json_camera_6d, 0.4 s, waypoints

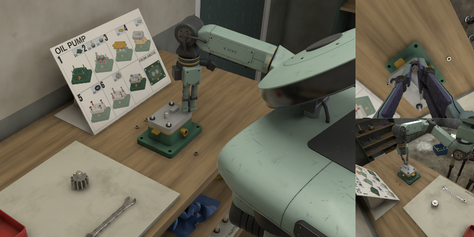R 31 -44 1352, -1 82 57, 30 55 -78, 12. Base. Camera 848, 1 -82 -57
{"arm": {"position": [0.031, -0.044, 1.352], "rotation": [0.955, -0.162, 0.247, 0.295, 0.548, -0.783], "gripper": 0.012}, "base": [0.000, 0.000, 0.000]}

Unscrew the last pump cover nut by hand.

{"arm": {"position": [0.030, -0.044, 1.352], "rotation": [0.386, -0.526, 0.758, 0.922, 0.226, -0.313], "gripper": 0.000}, "base": [0.000, 0.000, 0.000]}
